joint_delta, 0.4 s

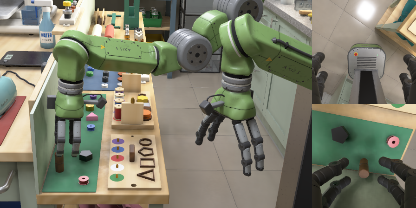R joints 12 23 18 60 140 117 60, 605 -310 75, 10 -4 -99, 36 93 0, 49, tips 18 -32 146, 18 33 146, -18 32 147, -18 -32 147. L joints -28 -36 82 66 121 147 -122, 387 38 162, 0 0 -100, 0 -100 0, 126, tips 18 74 147, 18 -74 147, -18 -74 147, -18 74 147. Torso joints 763. Base. Camera 1023 626 636, -55 -74 -40, -81 58 4

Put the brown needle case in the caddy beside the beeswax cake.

R502512467481532440530486t500507500i500493500m500493500r500507500 B500500500
